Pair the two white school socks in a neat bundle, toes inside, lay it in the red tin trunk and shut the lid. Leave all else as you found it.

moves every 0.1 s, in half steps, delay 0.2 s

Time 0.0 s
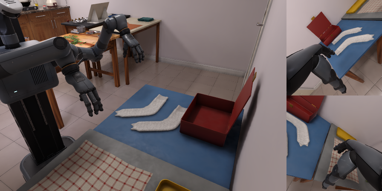C532 R444605404500600500573500432096t517487622i529606624m506607625r482607621e355562367 L480599514499600500427499568096t517513622i529394623m506393625r482393621e411611570

hold
B504500505
B515500517
B529501535
R508504498 L506504499 B542502552
B552503563
L503502502 B558504567
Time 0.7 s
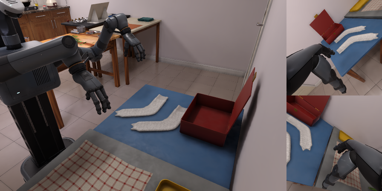C532 R459604407501600500579499439096t517487622i529606624m506607625r482607621e373562362 L484599520499600500421499561096t517513622i529394623m506393625r482393621e410611570

B559504568
R499500502 B556503564
B548503555
B537502543
R494496501 B525501528
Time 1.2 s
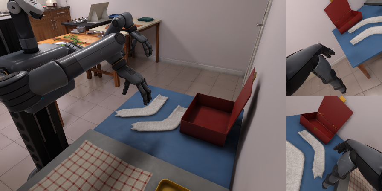C532 R497605422500600500591500460096t517487622i529606623m506607625r482607621e424562358 L494599538499600500409499540096t517513622i529394623m506393625r482393621e410611568

L494498501 B511501510
R494496494 L498498496
hold
R497498501
L502500501
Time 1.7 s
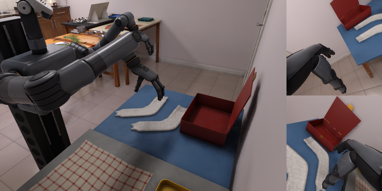C532 R504604426500600500593500464096t517487622i529606623m506607625r482607621e434562358 L495599542499600500407499536096t517513622i529394623m506393625r482393621e411611568

hold
hold
hold
hold
hold
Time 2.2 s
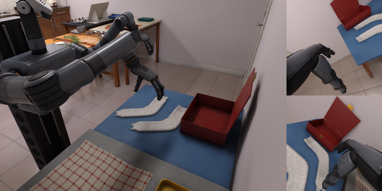C532 R504605426500600500593500464096t517487622i529606623m506607625r482607621e435562358 L495599542499600500407499536096t517513622i529394623m506393625r482393621e411611568

Rt500502501i500498501m500497500r500497500 L504502493500504500500t500498501i500502501m500503500r500503500 B500500500
R498502499500498500500t500508502i499492501m500492500r501492500 L507502485500508500500t500492502i499508501m500508500r501508500
R497504498500496500500t500511501i499489501m500488500r501488500 L514504473500516500500t500489501i499511501m500512500r501512500
R495504497500496500500t500511501i499489500m500488500r501489500 L521508461500524500500t500489501i499511500m500512500r501512500
R496506495500494500500t500512500i499489500m500488500r501488500 L526512450500532500500t500488500i499511500m500512500r501512500
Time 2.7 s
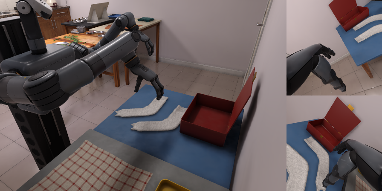C532 R504605426500600500594500466087t517495624i528598625m506599625r483599621e434563358 L497599539499600500409499542087t517505624i528402625m506401625r483401621e412610568

R493508496500492500500t500512500i499488500m500488500r501488500 L529514445498534499500t500488500i499512500m500512500r501512500
R491510495500492500500t500512500i499488500m500488500r501488500 L531514442498536499500t500488500i499512500m500512500r501512500
R491512495500490500500t500511500i499488500m500488500r501488500 L532514440498538499500t500489500i499512500m500512500r501512500
R491514492501488498500t500510500i499488500m500488500r501488500 L533514443500538500500t500490500i499512500m500512500r501512500
R489514491501486498500t500509500i499488500m500488500r501488500 L533512443500536500500t500491500i499512500m500512500r501512500
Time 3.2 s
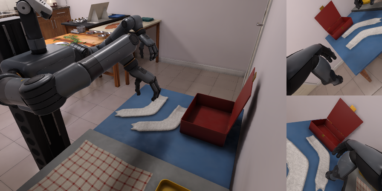C532 R502607425500600499596499472051t517512624i527580625m506580625r484580621e433564354 L505603524499600500427499568051t517488624i527420625m506420625r484420621e422606568

R488514493500486500500t500509500i499495500m500495500r500495500 L532512440498536499500t500491500i499505500m500505500r500505500
R486516492500486500500t500509500i500495500m500495500r500495500 L529514441498536499500t500492500i500505500m500505500r500505500
R486518492500484500500t500502499i500496499 L531514442499536497500t500498499i500504499
R486516492500484500500t501510498i499491498m500494499 L532512440499536497500t501490498i499509498m500506499
R489516491500486500500t500501500i500499500m500499500 L532512440498538499500t499500500i500501500m500501500
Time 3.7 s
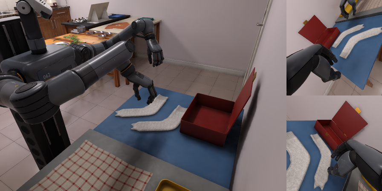C532 R499612423501600500599499486027t517525624i525568625m506569625r486568621e429567349 L514607509499600500454500589027t517476624i525432625m506431625r486432621e434597566

R489518491500486500500t500508499i500498500m500499500 L531514442498538499500t500493499i500502500m500501499
R488520493500486500500t499498501i500504501m500501500 L533514443498536499500t499502501i500496501m500499500
R488520493500488500500 L533514443498536499500
R490522494500490500500 L533512443498536499500
R490524494500492500500 L533514443498536499500t500501500
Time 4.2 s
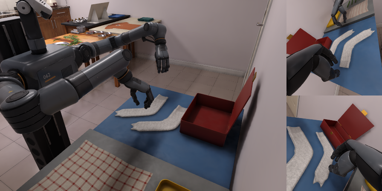C532 R496617421502600500600498499022t517528623i525566624m506567624r486567621e425570344 L523611493499600500488500599022t517472623i525434624m506433624r486433621e450590559

R490524494500494500500 L534514441498536499500
R493524493500496500500 L532514440498536499500
R493528493502496501500 L531514442498536499500
R491530495 L531514442499536497500
R493526496 L531514442499536497500
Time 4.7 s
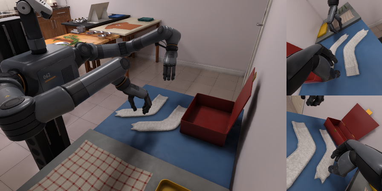C532 R493624419501600500600499504023t517527624i525567625m506567624r486567621e422573341 L532615477499600499522502598024t517473623i525433625m506433624r486433621e468596542

R495526497 L531516442500534500500
R495524497 L529524445500530500500
R495522497 L526532450501524498500
R495518497 L523544458499514497500
R496514500 L520552463498508499500
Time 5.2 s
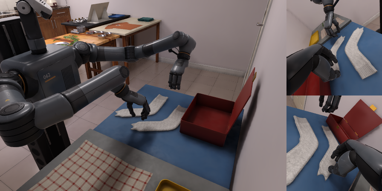C532 R492631418501600500600499505023t517527624i525567625m506567624r486567621e421576339 L540620462499600499550502587024t517473623i525433625m506433624r486433621e480596520

R498512499 L517554473
R498510499 L514548478
R498506499 L508534484
R498502499 L505518489
L502508497
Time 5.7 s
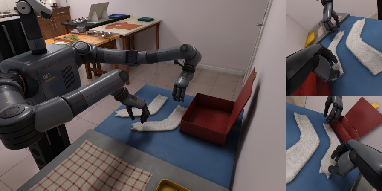C532 R491634418501600500600499505023t517527624i525567625m506567624r486567621e421577339 L544633455499600498553502585024t517473623i525433625m506433624r486433621e482599511

hold
hold
L500498500
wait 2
R500508500 L501506498
R498522499 L504516493
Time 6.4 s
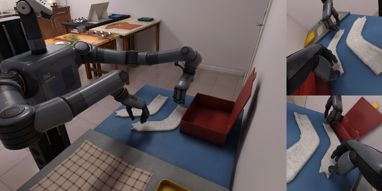C532 R491634418501600500600499505023t517527624i525567625m506567624r486567621e421577339 L544634454499600498553502585024t517473623i525433625m506433624r486433621e482599511

R498534496 L506526490500502500500
R499540494501502498500 L508530486
R500536496 L508530486500502500500
R499524497 L506528487500502500500
R498514499 L504522493
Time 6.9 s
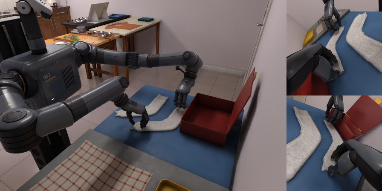C532 R491643417502600500600498504023t517527624i525567625m506567624r486567621e421581339 L546641451499600498554502584024t517473623i525433625m506433624r486433621e483600506

R499508502 L502514497
R499508502 L500506500
L500506500
R500506500t501499500
Rm500500501 L503506499
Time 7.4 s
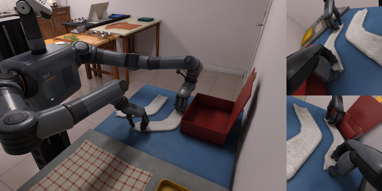C532 R491644417502600500600498504023t516527624i525567625m506567624r486567621e421582339 L546644451499600498554502584024t517473623i525433625m506433624r486433621e483601504

L500506500
Rm500501501 L500506500
hold
Rt501499500
hold
Lm500499501
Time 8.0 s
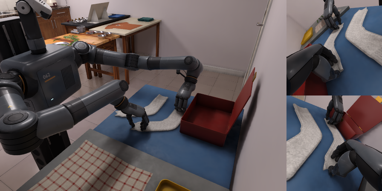C532 R491644417503600500600497504024t517526623i525567625m506567625r486567621e421582339 L546644451499600498554502584024t517473623i525433625m506433625r486433621e483601504

hold
Rt500504500i500496500m500495500r500494500 L500506500t500496500i500504500m500504500r500505500
R503506499 L499506497m500505500
R506506501t500504500i500495500m500495500r501494500 L498506496t500496500i500505500m500505500r500505500
R507506500t500504500i500495500m500495500r501494500 L497508493t500496500i500505500m500505500r500506500
R507506500t500504500i500496500m500495500r501494500 L497506493t500496500i500504500m500505500
R507506500t500504500i500495500m500495500r501494500 L496506495t500496500i500504500m500505500r501506500
R507506500t500504500i500496500m500495500r501494500 L498506496t500496500i500504500m500505500r501506500
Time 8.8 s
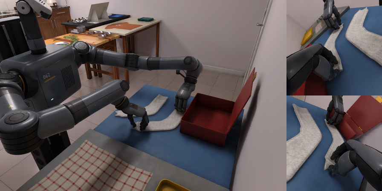C532 R492644417503600501600497504011t517531623i525560625m506559624r486558621e421582339 L546644449499600498554502584011t517468623i525440624m506441625r486441621e483601504

R506506499t500505500i500496500m500495500r501494500 L498506496t500496500i500504500m500505500r501506500
R506506499t500505500i500496500m500495500r501494499 L498506496t500496500i500504500m500505500r501506500
Rt500505500i500496500m500495500r500495499 L499506497t500496500i500504500m500505500r501506500
Rt500505500i500496500m500495500 Lt500495500i500504500m500505500
Rt500506500i500495500m500495500 Lt500494500i500504500m500505500
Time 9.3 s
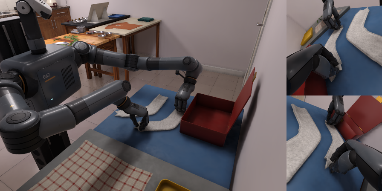C532 R494644417502600501600498504000t517536624i524554624m506552624r487550621e422582340 L545644448499600498554502584000t517463624i524446624m506447625r487449622e482602504

Rt500507499i500495499m500499500 L500508500t500493500i500505500
Rt501510497m500497498 Lt500495498i500503499m500502499
Rt502521492i499489496m500493497 L502510501502500501500t502483494i499509497m500506497
Rt504531487i499483493m500490496 Lt503472489i499514494m500510495
R501500498t504533485i498482492m500489495 L502502501t505465485i499518492m500511495
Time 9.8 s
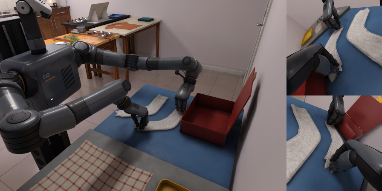C532 R494643417503600500600497504000t517538625i524552625m506550625r487548621e422582340 L545644448499600498554502584000t516463625i524450625m506450625r487452621e482602504

R501490498 L502492501
R501474498 L500476500m500512494
R500456500 L500456500
R499454502 L497452501
R499464502 L497462501
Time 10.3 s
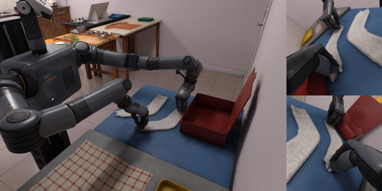C532 R494640416502600501600498504000t516539624i524551625m506550625r487548621e422580339 L545641448499600499554502584000t516461625i524450625m506449626r487452621e483600505

R500478500 L500478500
hold
hold
hold
hold
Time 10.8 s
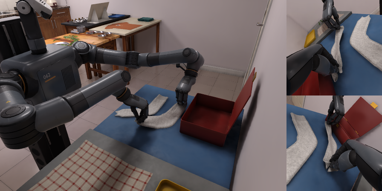C532 R494633417502600501600498504000t516539624i524551625m506550625r487548621e421577339 L545634448499600499554502584000t516461625i524450625m506449626r487452621e483598505

R494488501 L495490504
R488474504500498500500 L488476509500498500500
R480454509500496500500 L475454518500496500500
R470440514499496502500 L465438526500496500500
R465436518497494501500 L461436532500496500500
R465446523498494499500 L460446534500494500500e484494561
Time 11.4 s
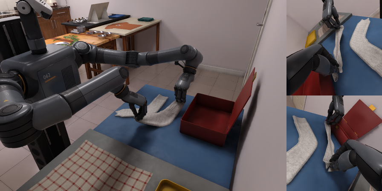C532 R491626418502600501600498505000t516539624i524551625m506550625r487548621e420573339 L541627451499600499553502585000t516461625i524450625m506449626r487452621e482598512

R467476531500496500500 L463476538
R469508539 L467508543
R472534542 L471534543
R474548543 L475548541
R473554540 L476554539
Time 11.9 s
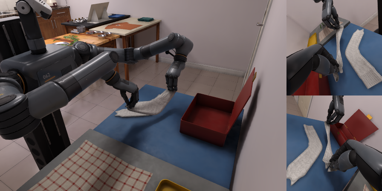C532 R481621427502600500600498509000t516539624i524551625m506550625r487548621e423570341 L531622462500600499550501587000t516461625i524450625m506449626r487452621e476601528

R474554538 L476554539
R475550536 L477550537
R478546536 L479548534
R480544532 L478544531
R479540530 L479538530
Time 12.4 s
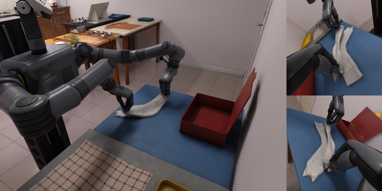C532 R475633437502600500600498509000t516539624i524551625m506550625r487548621e430576348 L525634471499600498550502587000t516461625i524450625m506449626r487452621e468607538

R484530523 L485528524
R491518515 L491518515
R496508507 L496510507
hold
hold
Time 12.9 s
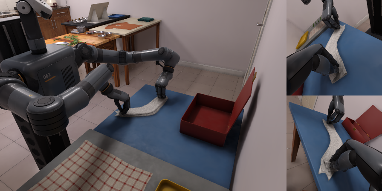C532 R471641443502600500600498509000t516539624i524551625m506550625r487548621e434579353 L521642477499600498550502587000t516461625i524450625m506449626r487452621e463609543

hold
R504494500500498504500 Lt504471487i499514494m500509495r500498500
R511486502499496509500 Lt502489495i500500499m500496499r499493500
R518472504499494513500 Lt501510498i502483500m500485499r498476502
R526462507497492520500 Lt501519500i502479500m500482500r498475501
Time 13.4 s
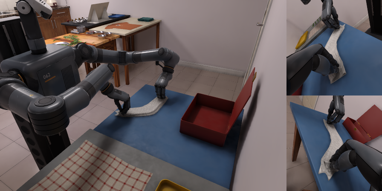C532 R472640443499600500599501510000t516539624i524551625m506550625r487548621e434579353 L521642477499600499550502587000t516461624i524449625m506448625r487450621e463609543

R534454509498490522500 L500496500t501522500i502479499m500486499r499484499
R539454512497488520500 L503492502t500513500i501489499m500490499r499494498
R545458514497488520500 L506488506t500504500i500497500m500495500
R548466513496488521500 L506484509499500502500
R553474516496488521500 L509480512496500502500t500499500
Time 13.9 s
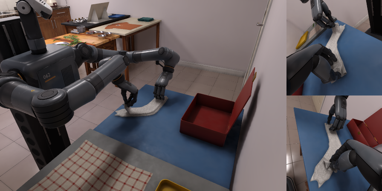C532 R482628446478598495595522520000t516539624i524551625m506550625r487548621e437575358 L522640478499600498550502587037t517480624i526426625m506428625r485427621e463608543

R557484518495488520500 L512478515494500501500
R559498518495488520500 L515478518496500502500
R558512517494488522500 L517482522496500502500
R554526515494488522500 L520486524
R550536514493488519500 L520490524
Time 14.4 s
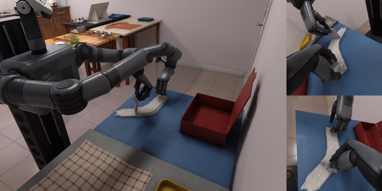C532 R497627450460590487586543529000t516540624i524551625m506550626r487548621e444576374 L525635483497600494550506586036t517479623i526427625m506427625r485427621e465606542

R541542514491490518500 L515492518
R531542510492490516500 L509496512
R520532505495492511500 L504496505
R512522500499496506500
hold
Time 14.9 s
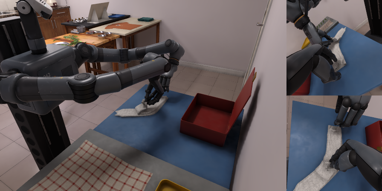C532 R505635453448583478576556533000t515540624i524551625m506550626r487548621e447581395 L528634487497600494550507586036t517479623i526427625m506427625r485427621e466605541

hold
R500500500498500499500 L500500500
hold
hold
Rt505530486
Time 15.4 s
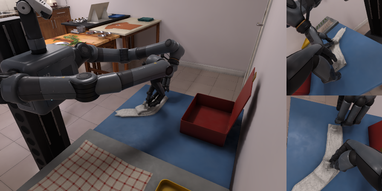C532 R505637453448582477575557533000t515540624i524551625m506550626r487548621e447581397 L528634487497600494550506586036t517479623i526427625m506427625r485427621e466605541

Rt504521491i499491496m500496496r500505501
R503500502503500495500t502502497i501506500m500509499r499514501
R508502502506500487500t501488500i501515500m500512500r499516500
R513504506508500479500t501485500i501515499m500512499
R519506507511500474500t501485501i501512499m500511500r499508500
R521506508513500471500t500494500i500505500m500506500
